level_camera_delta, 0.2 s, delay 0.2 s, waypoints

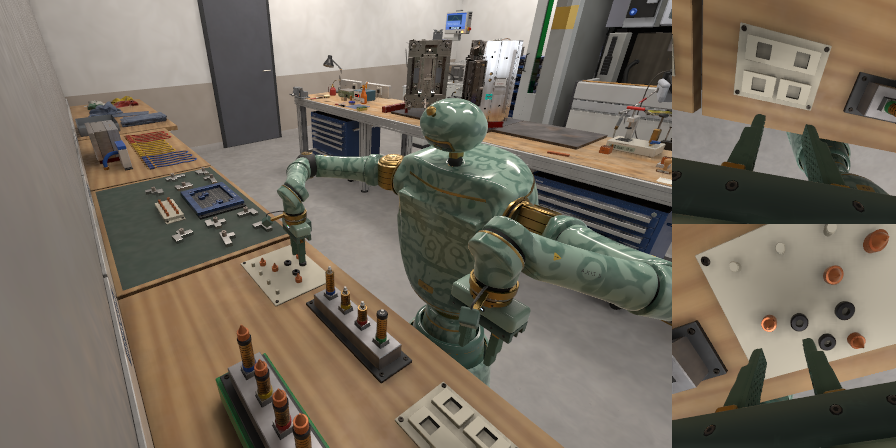R -132 614 929, 0 100 -1, -49 1 87, 40. L 234 491 437, 0 100 1, -58 -1 82, 40. Base. Camera 700, -1 48 88, 100 2 0

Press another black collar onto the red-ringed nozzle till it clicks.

R456547564501499501500 L500500500500500498500 B500500500
